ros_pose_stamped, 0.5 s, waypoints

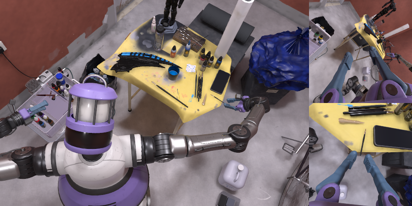R 355 -714 806, 46 50 -73, 73 -68 0, 20. L 384 282 903, 61 -72 -34, -6 -46 88, 45. Camera -224 -129 2102, 43 -11 -90, -12 -99 7
right_pose: {position: {x: 0.3553, y: -0.7136, z: 0.8061}, orientation: {x: -0.854, y: -0.371, z: -0.335, w: 0.146}}
right_gripper: {position: 0.0205}
left_pose: {position: {x: 0.3841, y: 0.2818, z: 0.9034}, orientation: {x: 0.805, y: 0.142, z: 0.289, w: 0.499}}
left_gripper: {position: 0.0450}

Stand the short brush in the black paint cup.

right_pose: {position: {x: 0.3530, y: -0.7155, z: 0.8049}, orientation: {x: -0.849, y: -0.368, z: -0.346, w: 0.153}}
left_pose: {position: {x: 0.3842, y: 0.2818, z: 0.9031}, orientation: {x: 0.805, y: 0.142, z: 0.289, w: 0.499}}
